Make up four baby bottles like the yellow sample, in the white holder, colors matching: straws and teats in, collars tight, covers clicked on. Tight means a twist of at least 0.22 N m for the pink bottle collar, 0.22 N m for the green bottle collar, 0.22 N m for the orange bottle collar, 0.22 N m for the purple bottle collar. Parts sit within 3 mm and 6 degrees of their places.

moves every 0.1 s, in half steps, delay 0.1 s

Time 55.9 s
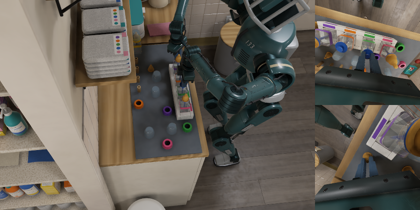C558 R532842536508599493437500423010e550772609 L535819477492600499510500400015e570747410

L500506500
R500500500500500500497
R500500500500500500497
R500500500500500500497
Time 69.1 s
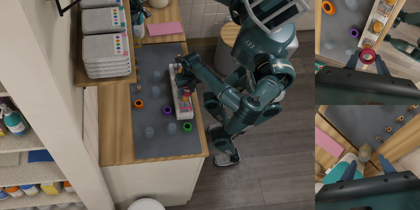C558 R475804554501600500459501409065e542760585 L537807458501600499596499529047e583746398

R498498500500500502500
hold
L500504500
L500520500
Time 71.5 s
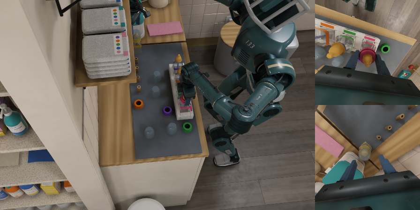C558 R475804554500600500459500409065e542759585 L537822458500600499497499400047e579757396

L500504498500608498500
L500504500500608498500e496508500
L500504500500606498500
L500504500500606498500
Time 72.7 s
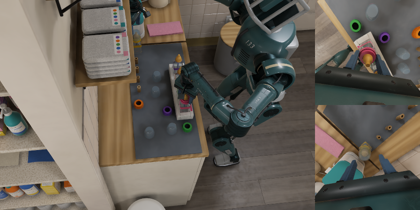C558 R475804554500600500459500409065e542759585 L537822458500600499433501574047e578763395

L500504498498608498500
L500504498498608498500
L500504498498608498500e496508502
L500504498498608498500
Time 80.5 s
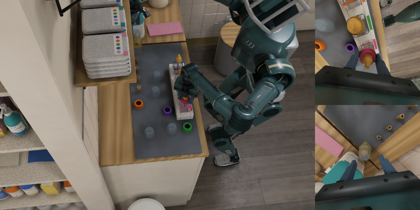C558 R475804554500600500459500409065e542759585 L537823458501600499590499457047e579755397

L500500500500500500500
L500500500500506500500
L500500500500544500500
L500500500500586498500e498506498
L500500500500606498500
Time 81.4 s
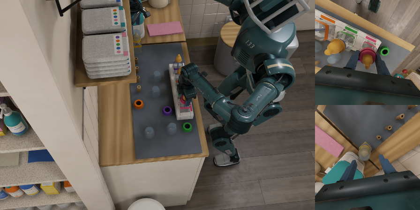C558 R475804554500600500459500409065e542759585 L537823458501600499509499400047e579758396

L502500498498608498500e496506502
L502500498498608500500
L500500498498610500500
L500500498498610498500e496506502
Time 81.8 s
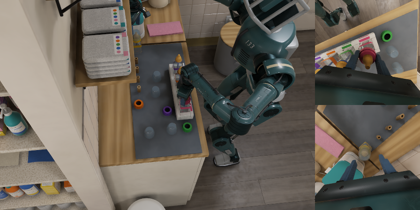C558 R475804554500600500459500409065e542759585 L537823458500600500435500424047e579761395

L500502498498610498500
L500502498498610498500
L500500498498610500500e496504504
L500500498498608500500
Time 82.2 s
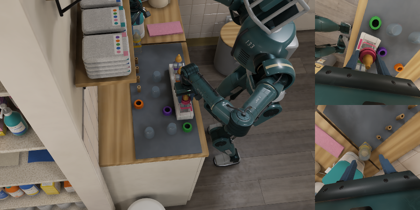C558 R475804554500600500459500409065e542759585 L537823458501600500400501496047e578762395

L500500498498608500500
L500500498498608500500e498506500
L500500498498610500500
L498500498498610500500e498502502
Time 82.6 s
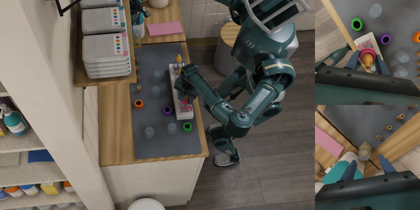C558 R475804554500600500459500409065e542759585 L537823458501600500428501570047e578764395

L498500498498606498500
L498500498498586500500
L500500498498566500500
L500500498500546500500e500500500
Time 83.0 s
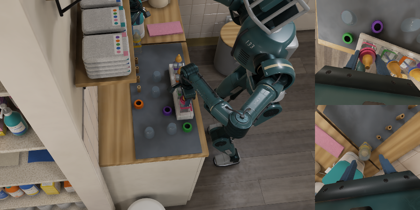C558 R475804554500600500459500409065e542759585 L537824458501600499490501600047e578766395

L500500498500534500500
L500500498498528500500
L500500500498528500500
L500500500498528500500
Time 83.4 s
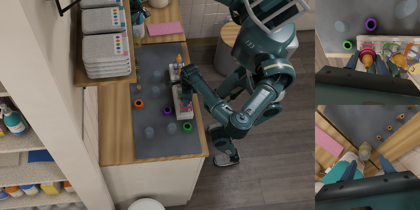C558 R475804554500600500459500409065e542759585 L537824458501600499516500599047e578766394

L500500498498528500500
L498500498498528500500
L498500498498528500500e500496500
L498500498498522500500
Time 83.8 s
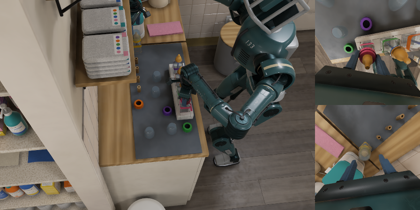C558 R475804554500600500459500409065e542759585 L537824458501600500535500594047e578766394

L500500500500494500500
hold
hold
hold
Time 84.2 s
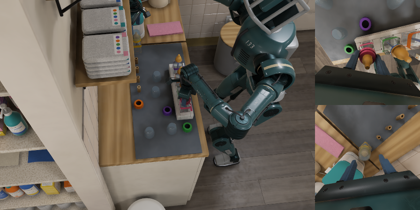C558 R475804554500600500459500409065e542759585 L537824458501600500535500594047e578766394

hold
L500498500500500500514
L500496500500500500512
L500494500
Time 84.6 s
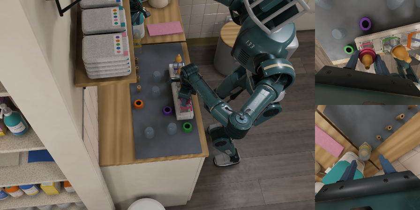C558 R475804554500600500459500409065e542759585 L537823458501600499535500594056e578766394

L500490500500498500500
L500468500500488500500
L500444500500474500500
L501428494500460500500
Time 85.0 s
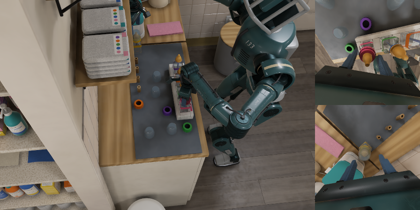C558 R475804554500600500459500409065e542759585 L537818458501600500529500596059e578763395

L504422482500448500506
L508440455500436500500
L510468431500428500500
L511518425500422500500e554512463
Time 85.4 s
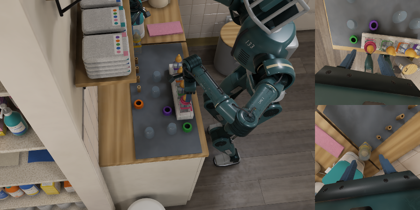C558 R475804554500600500459500409065e542759585 L538804451501600500488500599065e585760391

L508562436500420500500e549526464
L504588452500422500500e534534475
L503598466498424500500e524532482
L502596478498432500500
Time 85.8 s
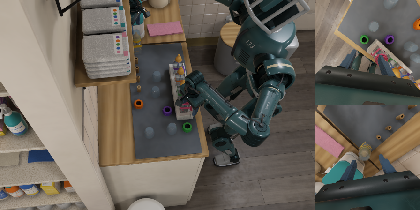C558 R475804554500600500459500409065e542759585 L540818439501600500435500576065e594766385

L503590486500442500500
L501576492500456500500
L500556496500470500500
L500530500
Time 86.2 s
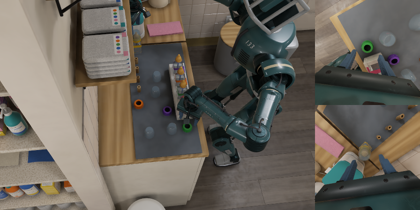C558 R475804554500600500459500409065e542759585 L540836436501600500411501545065e594772384

hold
L500500500498500500500
hold
L500500500500500500500
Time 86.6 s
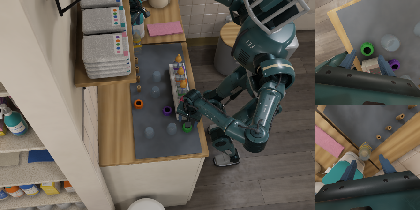C558 R475804554500600500459500409065e542759585 L540838436501600500409501542065e594772384

L500504500
L500526500
L500550498
L500552498
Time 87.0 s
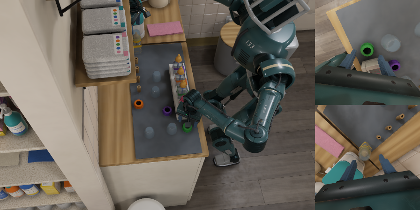C558 R475804554500600500459500409065e542759585 L540842436501600500409501542065e593774384

L500542500500498502474
L500526500
L500512500
hold
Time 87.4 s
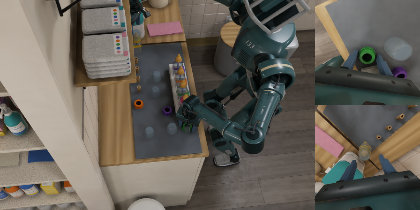C558 R475804554500600500459500409065e542759585 L540850436500600500409500541048e593776384

hold
hold
L502472500
L502440500e510474497
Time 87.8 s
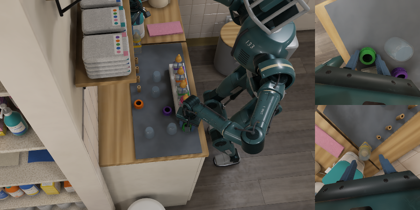C558 R475804554500600500459500409065e542759585 L540848436500600500409500541047e593776384

L500418502
L500408502502498498500
L502402500502486498500
L502400500500468500500
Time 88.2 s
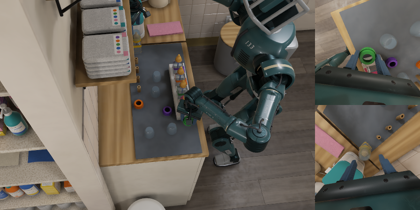C558 R475804554500600500459500409065e542760585 L540829436500600501407500537047e596770383

L499412506500438500500e497466506
L497430514500410498500e489468509
L496446524500394498500e483466515
L497458532500392498500
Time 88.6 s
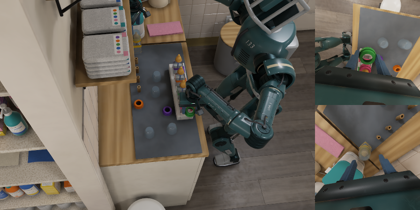C558 R475804554500600500459500409065e542759585 L540813439500600500403500477047e594762385

L497466536500394498500
L494472540500392500500
L494478542500392500500e474470524
L494482544500392500500e476468526
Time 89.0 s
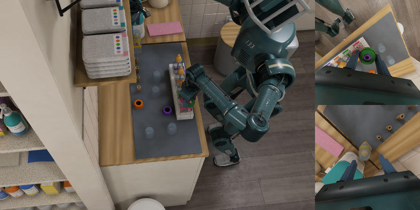C558 R475804554500600500459500409065e542759585 L539806447500600500448500414047e589757390

L494486546502392500500e475470528
L494490546502392498500e475472528
L494492546500392498500e475470530
L494494546500392500500e477470532
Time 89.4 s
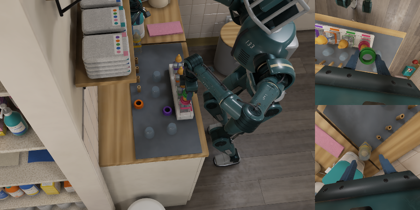C558 R475804554500600500459500409065e542759585 L538804457501600500526500403047e583750396

L494496550500392500500e477470534
L493498552500392500500e477470538
L491502553500392500500e476470542
L491506555502394500500e476470544
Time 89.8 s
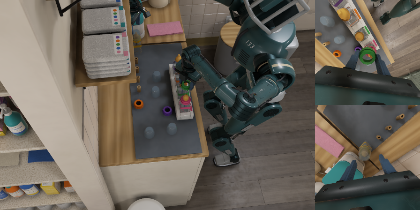C558 R475804554500600500459500409065e542759585 L536804468501600500587499452047e578743405

L493512554502406500500e476474544
L494516546500422500500e480480540
L496510528500454500500
L499504510
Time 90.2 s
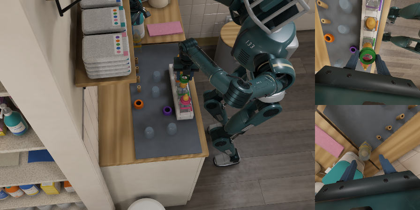C558 R475804554500600500459500409065e542759585 L535806477501600500600499505047e573739413

hold
hold
L500522500
L500544500498500500500
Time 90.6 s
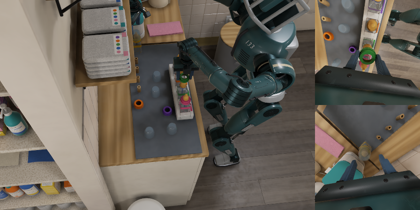C558 R475804554500600500459500409065e542759585 L535808478500600500600500506047e573740413

L500558498
L500562498
L500550500
L502532500
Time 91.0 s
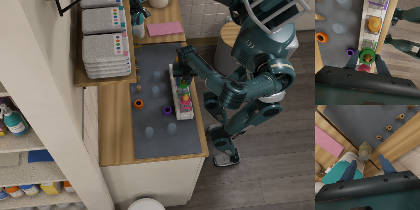C558 R475804554500600500459500409065e542759585 L535820477501600499600499506047e570745413

L500514500
L500504500
hold
hold
L500504500500544500500e498504500
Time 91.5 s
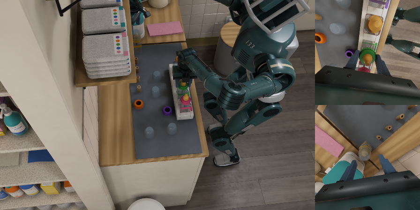C558 R475804554500600500459500409065e542759585 L535821477500600500600500506047e569745413

L500504500500586500500
L500504500500604500500
L500504500500606498500e495518493
L500504500500606498500
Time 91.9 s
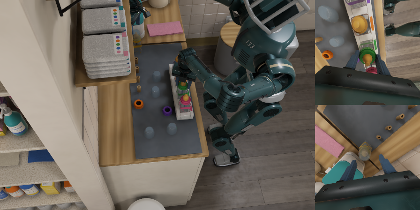C558 R475804554500600500459500409065e542759585 L535821478500600500586499448047e568748412

L500504500500606500500
L500504498500606500500
L500504500500606498500e496516496
L500504500500606498500
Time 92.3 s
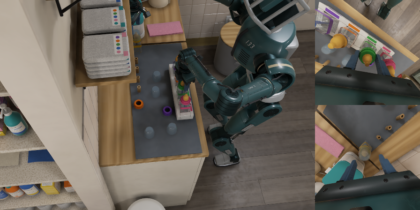C558 R475804554500600500459500409065e542759585 L535822477500600500525499403047e568752410

L500504500500606500500
L500504500500606500500e496514496
L500504500500606498500
L500504500500606498500
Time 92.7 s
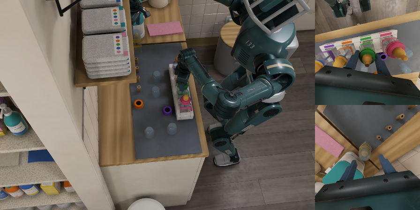C558 R475804554500600500459500409065e542759585 L535822477500600499450500414047e567756410

L500504500500606498500e498514496
L500504500500606498500
L500504500500606498500
L500504500500606498500e498510496
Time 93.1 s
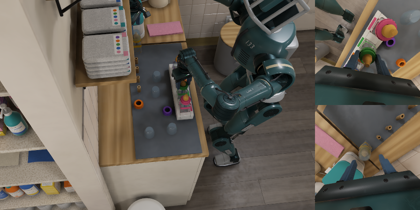C558 R475804554500600500459500409065e542759585 L535822478501600499403500474047e566759409

L500504498502606498500
L502504500500606498500
L502504500500606500500e498512498
L502504500500606498500
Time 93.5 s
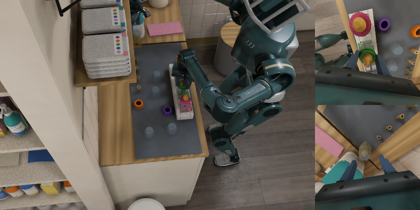C558 R475804554500600500459500409065e542759585 L535822478500600499413500549047e566761408

L500504498500606498500
L500504498500606498500e498510500
L502504498500606498500
L502504500500608498500
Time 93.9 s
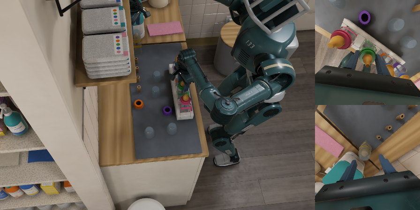C558 R475804554500600500459500409065e542759585 L535822478500600500472500596047e566763408

L502504498498608498500e498508500
L502504498498606498500
L502504498500602498500
L500504498500580498500
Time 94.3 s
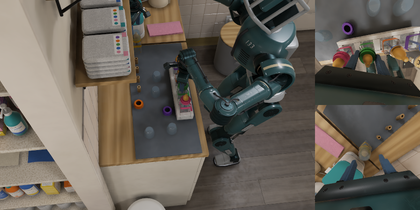C558 R475804554500600500459500409065e542759585 L535822478500600500548500588047e565766408

L500504498500554498515e500500500
L500504498498534500510
L500502500500512500500
L500500500500464500500
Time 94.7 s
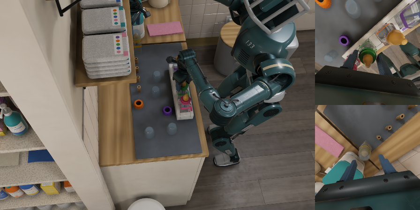C558 R475804554500600500459500409065e542759585 L535823477500600499576500565057e565766408

L500500500500416500500
L500500500500392500500
L500498500500388500500e502486502
L500498500498388502500
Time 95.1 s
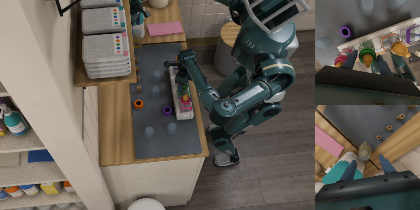C558 R475804554500600500459500409065e542759585 L535823478501600500525500597057e565765408

L500500500498388502500
L500502500500388500500e502490500
L500500498500388500500
L500498500500388502500
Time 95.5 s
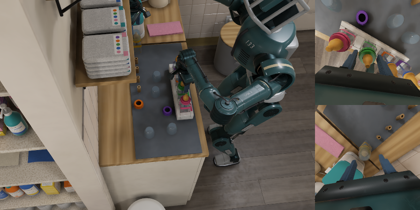C558 R475804554500600500459500409065e542759585 L535823477501600499445501584057e566762408

L500500502500390502500e502486502
L500500500500388500500
L500500500500392500500
L500500500500418500500e502490502
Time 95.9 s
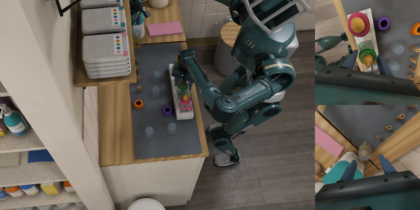C558 R475804554500600500459500409065e542759585 L535822477501600500401501516057e566760408

L500500500500446500481
L500500500500468500500
L500500500500482500500
L500500500500492500500
